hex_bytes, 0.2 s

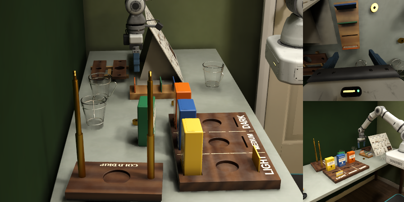R -61 553 1655, 0 100 0, 5 0 -100, 96. Base. Camera 685, 0 39 92, 100 1 0

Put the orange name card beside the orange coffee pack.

7B1763962800800800202800800800
